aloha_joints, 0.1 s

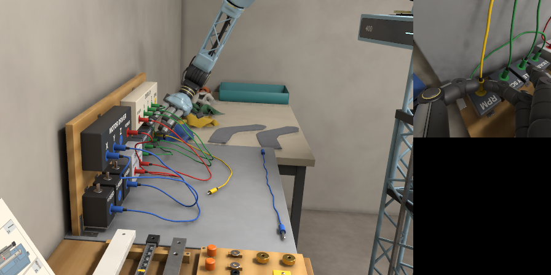R joints 45 82 2 70 -112 -43 9, 757 -406 50, 54 39 -74, 20 80 57, 4, tips 0 -17 159, 30 95 176, 0 11 161, -30 94 176. Torso joints 838. Base. Camera 880 1143 529, -18 -94 -30, -98 18 4
[0.779, 1.434, 0.038, 1.230, -1.948, -0.751, 0.158, 0.03, 0.000, -0.017, 0.159, 0.030, 0.095, 0.176, 0.000, 0.011, 0.161, -0.030, 0.094, 0.176, 0.838, 0.000, 0.000, 0.000]

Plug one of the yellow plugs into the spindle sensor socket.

[0.785, 1.434, 0.050, 1.231, -1.929, -0.735, 0.137, 0.00, 0.000, 0.009, 0.140, 0.030, 0.095, 0.176, 0.000, -0.027, 0.129, -0.030, 0.093, 0.177, 0.838, 0.000, 0.000, 0.000]
